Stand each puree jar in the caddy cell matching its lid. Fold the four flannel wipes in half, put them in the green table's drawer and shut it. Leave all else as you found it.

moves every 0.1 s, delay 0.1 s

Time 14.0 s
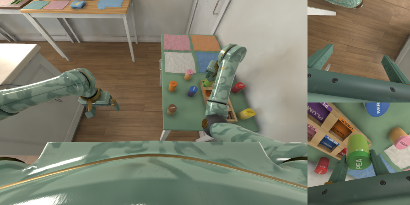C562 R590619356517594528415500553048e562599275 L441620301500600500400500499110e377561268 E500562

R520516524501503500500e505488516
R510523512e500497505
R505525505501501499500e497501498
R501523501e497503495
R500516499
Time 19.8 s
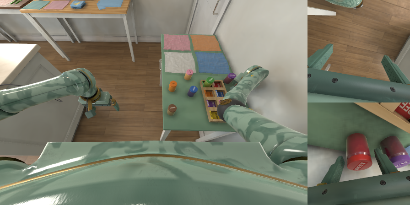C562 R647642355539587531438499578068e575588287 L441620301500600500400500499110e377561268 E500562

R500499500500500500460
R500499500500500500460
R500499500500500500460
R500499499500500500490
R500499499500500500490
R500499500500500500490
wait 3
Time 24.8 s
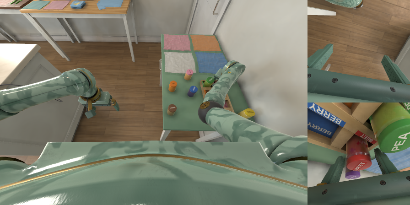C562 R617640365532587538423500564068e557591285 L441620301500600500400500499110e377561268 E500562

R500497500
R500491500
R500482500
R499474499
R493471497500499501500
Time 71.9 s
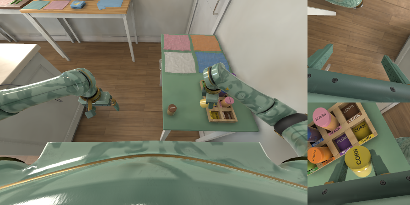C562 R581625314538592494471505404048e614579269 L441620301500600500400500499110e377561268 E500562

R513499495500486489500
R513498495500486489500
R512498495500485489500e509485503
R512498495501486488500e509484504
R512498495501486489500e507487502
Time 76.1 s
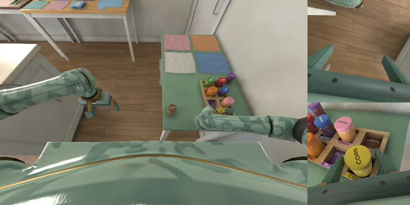C562 R599640307572555542550500414068e620575264 L441620301500600500400500499110e377561268 E500562

R497494499
R494488497e500494508
R490482495
R487479494
R483481495501502502500e494489521
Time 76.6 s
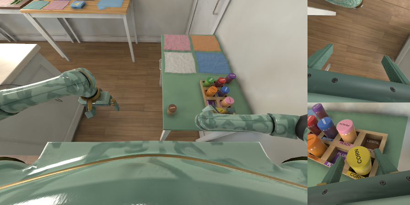C562 R597635306572555542551500414068e621573267 L441620301500600500400500499110e377561268 E500562

R482484497502505505500e489480534
R484490499503509508500e489483530
R485494500504512510500
R484498500504513511500
R483500501505513512500
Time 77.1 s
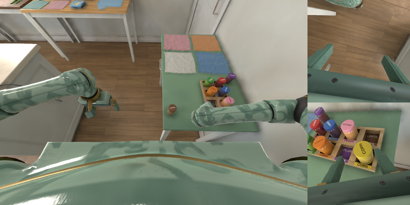C562 R588628304570561537541509409068e617567278 L441620301500600500400500499110e377561267 E500562

R482501502505514512500
R481501502505513512500
R481500502505513512500
R482500501505513512500
R482500501505513512500
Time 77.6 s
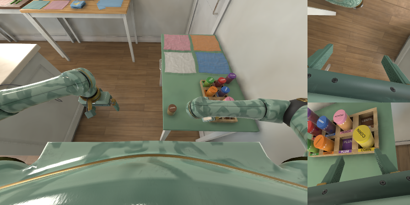C562 R579628305563573527514523404068e614572277 L441620301500600500400500499110e377561268 E500562

R482500502505513512500
R481500502505513512500
R481500502505513512500
R481500502505513512500
R481500502505513512500e492513494
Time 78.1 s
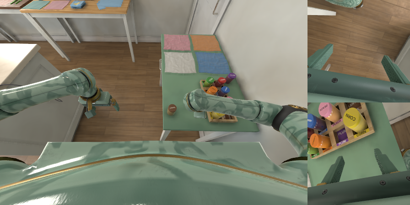C562 R569628306552583520486531406068e610579275 L441620301500600500400500499110e377561268 E500562

R481500502505513512500
R481499503505512512500
R480499503505512512500
R480499503506512511500
R480500503506513511500
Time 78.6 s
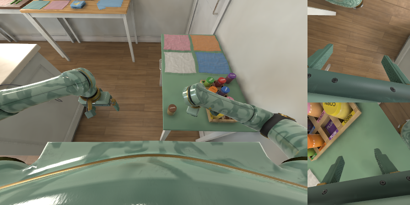C562 R559628308536592517458532415068e605587271 L441620301500600500400500499110e377561268 E500562

R480499503505513512500
R480499503505513512500
R481499503505513512500
R481499503505513512500
R480499503505512512500
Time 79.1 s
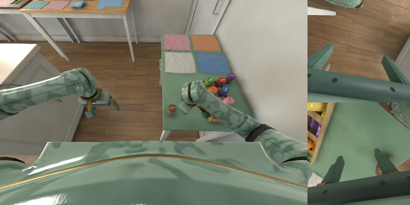C562 R549628310521596518433528431068e597596264 L441620301500600500400500499110e377561268 E500562

R480499504506512512500e478517482
R480499504506513512500
R481498504505513512500
R481498503505513512500
R481499503505513511500
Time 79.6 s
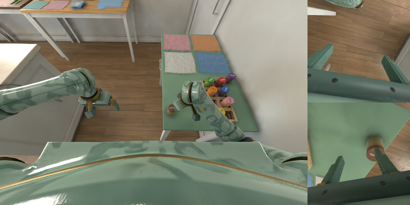C562 R538627312504597524414516452068e585605254 L441620301500600500400500499110e377561268 E500562

R481500504505513511500
R484503504505511511500
R487508503504509509500
R491515501503506505500
R495521500e475503474
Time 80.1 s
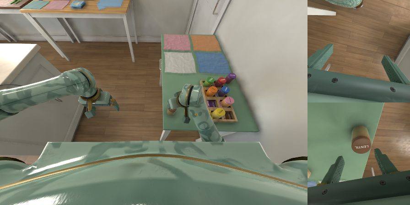C562 R530629314491595531404501472068e569611242 L441620301500600500400500499110e377561268 E500562

R498525500
R500524500
R500520499
R500514499e489499488
R500508499e491499492
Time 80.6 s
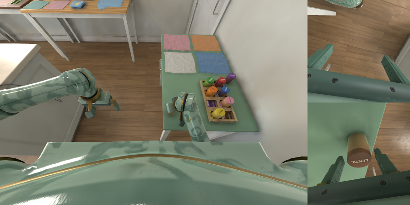C562 R529640314491594533404500474068e560612232 L441620301500600500400500499110e377561268 E500562

hold
hold
hold
R500499500500500500460
R500499500500500500460
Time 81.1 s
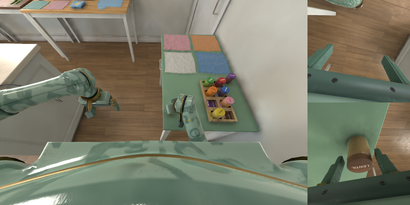C562 R529643314491594533404500474068e557611230 L441620301500600500400500499110e377561268 E500562

R500499500500500500460
R501500500500500500490
R500500500500500500490
R500500500500500500490
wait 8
R500495500
R500489500
R500480501
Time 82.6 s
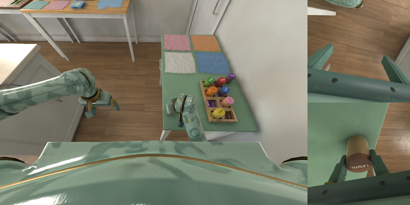C562 R529642314491594533404500474048e558611230 L441620301500600500400500499110e377561268 E500562

R500474500
R500471500e510500517
R501472500e513500519
R501472500e514499522
R503473500e515498523
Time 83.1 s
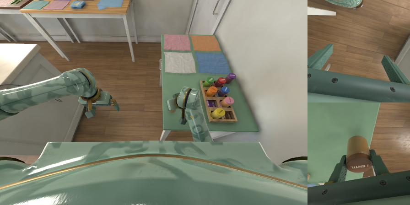C562 R529630314491594533404500473048e561611237 L441620301500600500400500499110e377561268 E500562

R510475500500503500500e520497520
R520479499500506500500e524497515
R531487498500510500500e524498504
R538495497500512500500e520499493
R540499496500512500500e517500487
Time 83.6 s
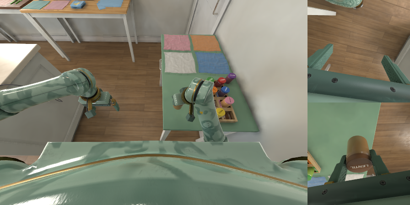C562 R536619313493594534402500481048e571610245 L441620301500600500400500499110e377561268 E500562

R540500496500512500500e515500486
R541500496500513499500e514499486
R542500496500513499500e512498487
R541500496500512500500e510499487
R540499496500512500500e509499489
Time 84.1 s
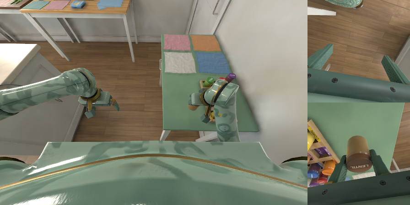C562 R557619312501594534400499504048e578610238 L441620301500600500400500499110e377561268 E500562

R541499496500512499500e508498490
R541500496500513499500e507498491
R540500496500513499500e506499493
R541499496500513500500e506499495
R541499496500512500500e505499496
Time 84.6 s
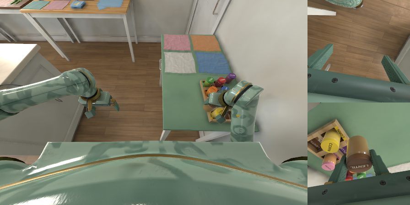C562 R578619310508594533403499526048e582609233 L441620301500600500400500499110e377561268 E500562

R540500496500512499500e505498498
R540500496500512499500e505498499
R540499496500512500500e506498501
R541499496500513500500e506498503
R540500496500513499500e505499504
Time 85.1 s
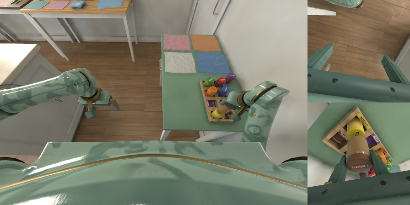C562 R599619308515594531411499546048e584608232 L441620301500600500400500499110e377561268 E500562

R536505496500511499500e498501504
R529511496500509499500e490503504
R517518498500506499500e482505503
R507522499e477506501
R501524500500500500500
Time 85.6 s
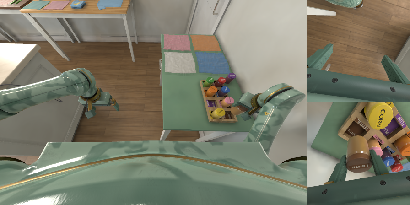C562 R616623306520594527421499561048e581609234 L441620301500600500400500499110e377561268 E500562

R499523500e471505504
R499519500e472503506
R499514499e478502505
R499507500
hold
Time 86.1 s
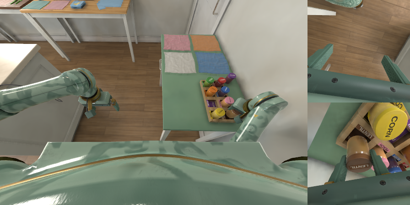C562 R616634306520594527421499561048e569611236 L441620301500600500400500499110e377561268 E500562

hold
hold
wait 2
R500498499
hold
hold
